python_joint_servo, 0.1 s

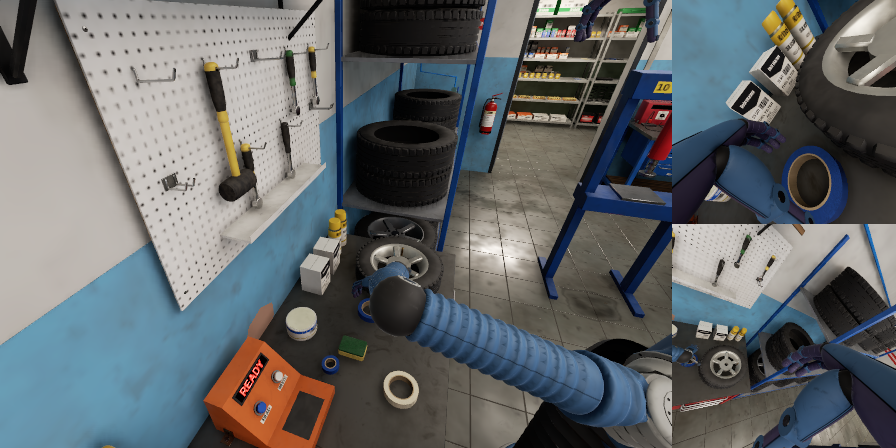R joints 162 7 -95 52 -62 110 -132, 437 53 992, 0 0 -100, 100 0 0, 116, tips 15 -27 139, 23 111 142, 6 111 142, -11 111 137. L joints -54 131 31 108 58 -50 97, 742 416 70, 0 0 -100, -91 -42 0, 116, tips 15 27 139, 23 -111 142, 6 -111 142, -11 -112 138. Torso joints 399. Camera -11 925 1023, 76 -35 -54, -43 -90 -1
right.servo_j([2.834, 0.129, -1.660, 0.910, -1.081, 1.919, -2.298])
right.gripper.move(0.116)
right.move_thumb(0.015, -0.027, 0.139)
right.move_index(0.023, 0.111, 0.142)
right.move_middle(0.006, 0.111, 0.142)
right.move_ring(-0.011, 0.111, 0.137)
left.servo_j([-0.948, 2.286, 0.545, 1.883, 1.005, -0.871, 1.694])
left.gripper.move(0.116)
left.move_thumb(0.015, 0.027, 0.139)
left.move_index(0.023, -0.111, 0.142)
left.move_middle(0.006, -0.111, 0.142)
left.move_ring(-0.011, -0.112, 0.138)
torso.move(0.399)

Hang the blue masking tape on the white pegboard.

left.servo_j([-0.949, 2.284, 0.546, 1.883, 1.002, -0.869, 1.697])
left.move_index(0.023, -0.110, 0.142)
left.move_middle(0.006, -0.110, 0.142)
left.move_ring(-0.010, -0.112, 0.138)
